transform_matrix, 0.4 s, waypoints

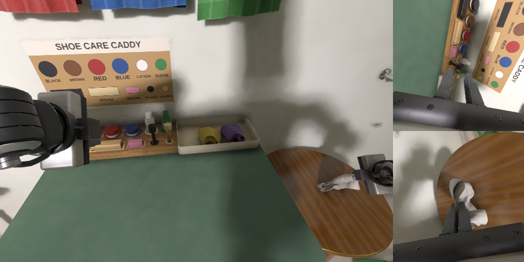R 449 -631 755, 53 -36 -76, -80 9 -60, 4. L 464 140 1027, 76 -3 -64, 64 -3 77, 24. Base. Head -10 37. Camera 126 -15 1265, 79 -14 -60, -17 -98 0
right matrix: -0.286 -0.795 0.535 0.449 -0.928 0.090 -0.361 -0.631 0.239 -0.600 -0.764 0.755; gripper: 0.004
left matrix: 0.044 0.643 0.764 0.464 0.999 -0.030 -0.031 0.140 0.003 0.765 -0.644 1.027; gripper: 0.024
base: 0.000 0.000 0.000
head: -0.174 0.646

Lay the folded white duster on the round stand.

right matrix: -0.314 -0.723 0.616 0.368 -0.927 0.092 -0.365 -0.627 0.207 -0.685 -0.698 0.687
left matrix: 0.043 0.643 0.765 0.464 0.999 -0.030 -0.031 0.140 0.003 0.765 -0.644 1.027
